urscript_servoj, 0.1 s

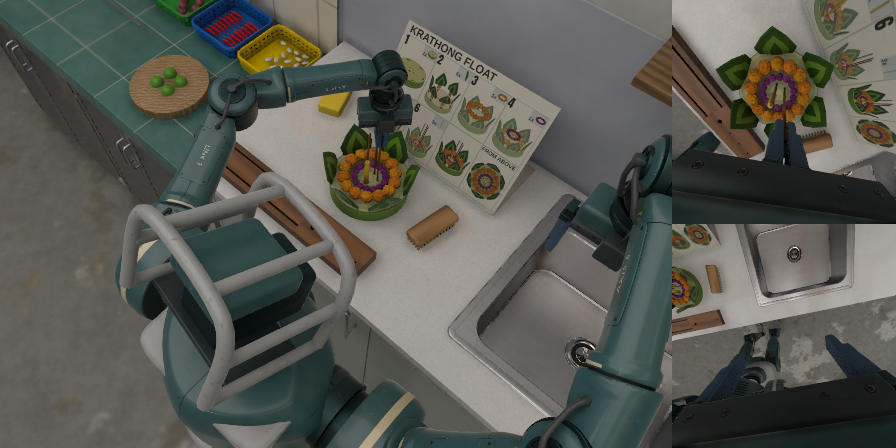R joints -12 147 39 72 -37 115 -159, 371 -305 1456, 0 0 -100, 0 -100 0, 110. L joints 103 26 -105 63 -75 87 -99, 586 189 1110, 0 0 -100, 72 -70 0, 4. Torso joints 491. Base. Camera -86 -271 2109, 38 34 -86, 66 -75 0
servoj([-0.2072, 2.5571, 0.6800, 1.2548, -0.6516, 2.0088, -2.7719]) # right
rq_move(0) # right
servoj([1.8057, 0.4515, -1.8395, 1.1016, -1.3036, 1.5247, -1.7286]) # left
rq_move(246) # left
set_torso([0.491])
set_base([0.000, 0.000, 0.0000])

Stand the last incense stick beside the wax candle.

servoj([1.7971, 0.4476, -1.8407, 1.0964, -1.3075, 1.5166, -1.7296]) # left
rq_move(255) # left
